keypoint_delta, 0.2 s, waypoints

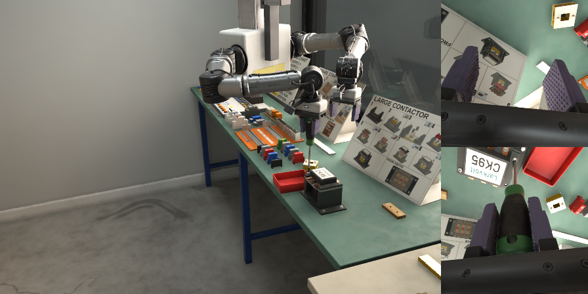R 271 500 1242, 0 100 0, -73 0 69, 31. L 421 505 1369, -4 100 -4, -72 0 69, 75. Base. Camera 763, -3 40 92, 100 7 0

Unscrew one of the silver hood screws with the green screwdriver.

R501500498468500517531500484 L500500500 B500500500
